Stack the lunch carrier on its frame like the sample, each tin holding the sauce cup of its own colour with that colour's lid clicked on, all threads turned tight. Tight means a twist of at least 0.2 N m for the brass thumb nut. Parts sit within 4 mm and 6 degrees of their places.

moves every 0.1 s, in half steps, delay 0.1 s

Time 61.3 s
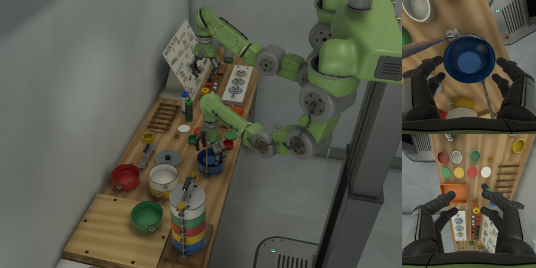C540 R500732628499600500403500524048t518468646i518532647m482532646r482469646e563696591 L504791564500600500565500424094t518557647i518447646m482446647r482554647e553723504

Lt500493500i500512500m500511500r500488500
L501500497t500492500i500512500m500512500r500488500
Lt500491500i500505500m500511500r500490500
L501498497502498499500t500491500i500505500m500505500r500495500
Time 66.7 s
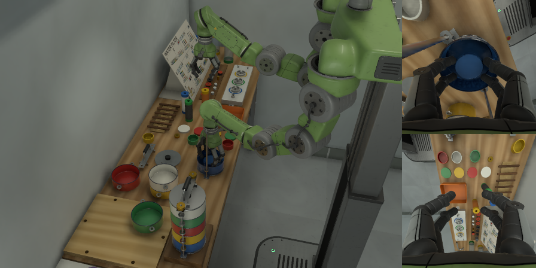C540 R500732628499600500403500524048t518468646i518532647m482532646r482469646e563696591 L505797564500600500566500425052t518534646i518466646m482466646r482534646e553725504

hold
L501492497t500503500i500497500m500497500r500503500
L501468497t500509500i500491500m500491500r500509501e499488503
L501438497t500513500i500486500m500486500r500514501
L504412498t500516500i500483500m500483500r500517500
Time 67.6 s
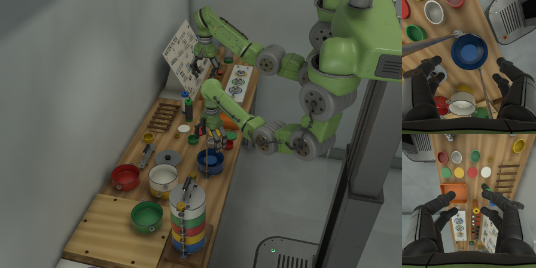C540 R500732628500600500403500524048t518468646i518532647m482532646r482469646e563696591 L505768564499600501566501425114t518564647i518435647m482435647r482565647e553717504

L502390499m500491500
L501388497t500505500
L501394493t500502499r500501500
L496418476500488500500
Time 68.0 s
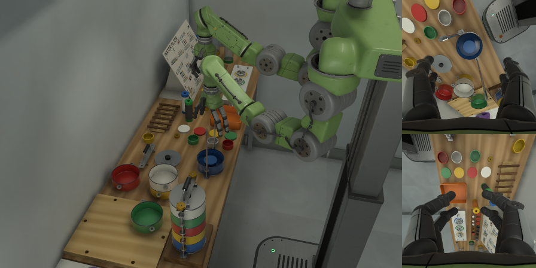C540 R500732628500600500403500524048t518468646i518532647m482532646r482469646e563696591 L505744564499600500566500425126t518573647i518426647m482426647r482574647e552706507

L491452452500474500500
L479500424499462498500
L467538410499454498500
L450562415497460499500
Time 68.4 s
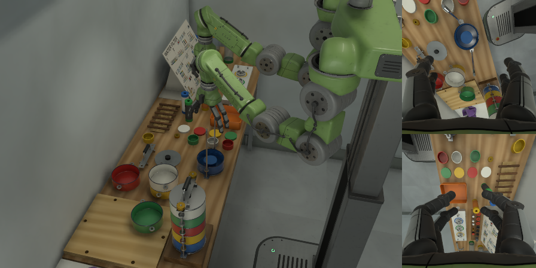C540 R500732628499600500403499524048t518468646i518532647m482532646r482469646e563696591 L500743550500600501583500444126t518574647i518426647m482426647r482574647e552707499

L432572431498472501500
L421576450500484500500
L416576465500492500500
L412574471499496503500
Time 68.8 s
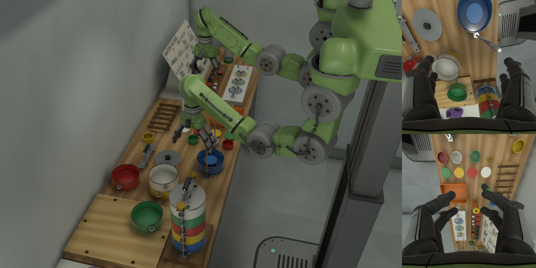C540 R500732628499600500403499524048t518468646i518532647m482532646r482469646e563696591 L483759538501600500590499457126t518574647i518426647m482426647r482574647e544716496

L411574474
L412574476
L415570477
L432554483
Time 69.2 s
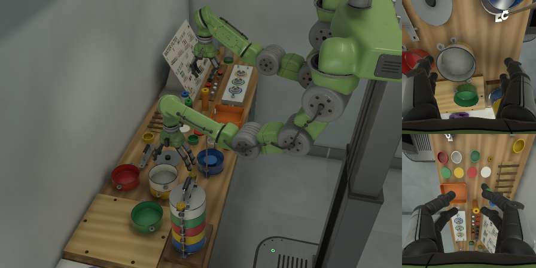C540 R500732628499600500403499524048t518468646i518532647m482532646r482469646e563696591 L464776533501600499591499458126t518574647i518426647m482426647r482574647e532716497

L454536489
L478518494
hold
hold
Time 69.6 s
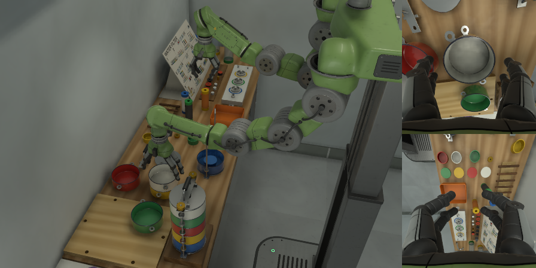C540 R500732628499600500403499524048t518468646i518532647m482532646r482469646e563696591 L457781531500600499591499458126t518574647i518426647m482426647r482574647e527714497

hold
L502498499
hold
L500500500
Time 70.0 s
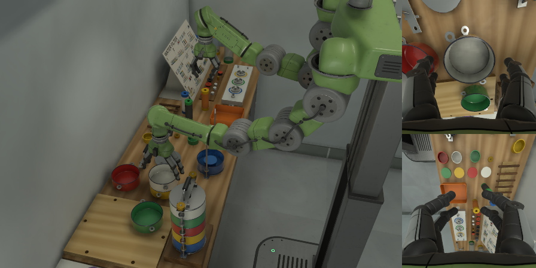C540 R500732628500600500403500524048t518468646i518532647m482532646r482469646e563696591 L458781531500600499591500458126t518574647i518426647m482426647r482574647e527714497

hold
L502498499
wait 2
L503520497502500499500t500495500i500505500m500505500r500495500e496514500
L505540496
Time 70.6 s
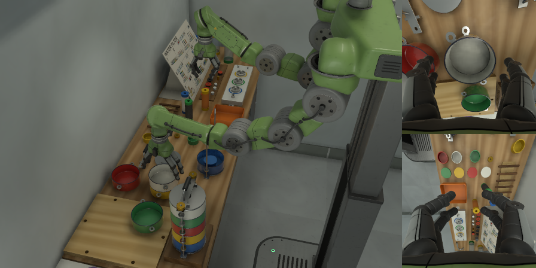C540 R500732628499600500403499524048t518468646i518532647m482532646r482469646e563696591 L457781532500600500591500458126t518573647i518426647m482426647r482574647e527715498

L505538496t500495500i500504500m500504500
L501522497t500497500i500504500m500504500r500496500
L502514499t500497500i500504500m500504500r500496500
Lt500498500i500504500m500504500r500496500
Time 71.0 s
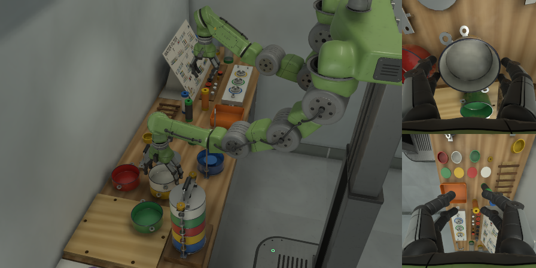C540 R500732628500600500403500524048t518468646i518532647m482532646r482469646e563696591 L458789531500600500591500458117t518567647i518433647m482433647r482567647e527716498

Lt500497500i500504500m500504500r500497500
L503498497i500504500m500504500r500497500
Lt500497500i500503500m500504500r500497500
Lt500497500i500503500m500499500r500496500
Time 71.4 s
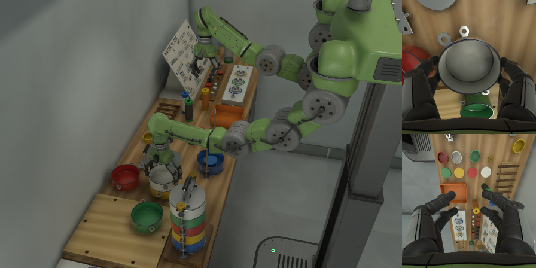C540 R500732628499600500403499524048t518468646i518532647m482532646r482469646e563696591 L458789532500600500591500458108t518563647i518439647m482438647r482563647e527716498

Lt500498500i500504500r500501500
Lm500505501r500497501
Lt500495501i500509501m500511501r500490501
Lt500490502i500515502m500516502r500484502
hold
Lr500486502
hold
hold
L503498497
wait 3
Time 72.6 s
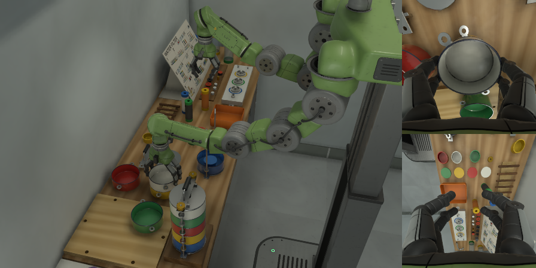C540 R500732628500600500403500524048t518468646i518532647m482532646r482469646e563696591 L458789531500600500591500458105t518562647i518441647m482440647r482562647e527716497

hold
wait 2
L504486498
L506472498
L518456492
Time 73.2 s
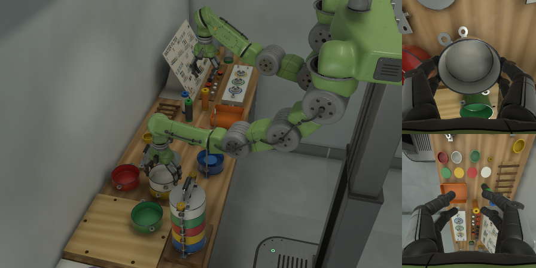C540 R500732628500600500403500524048t518468646i518532647m482532646r482469646e563696591 L458788531500600500591500458105t518561647i518441647m482440647r482562647e527717497

L538450487500498500500
L571466479
R503496497500500500500 L600490469500498500500
L611508465499498498500
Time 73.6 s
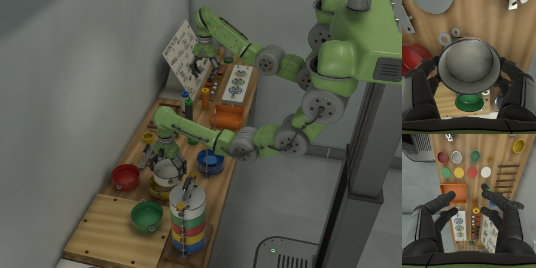C540 R500732628500600500403500524048t518468646i518532647m482532646r482469646e563696591 L469780528499600501591501459105t518561647i518441647m482440647r482562647e541725491

L612518467499496498500
L602542469
R502500499 L586564473499498498500
L558568483
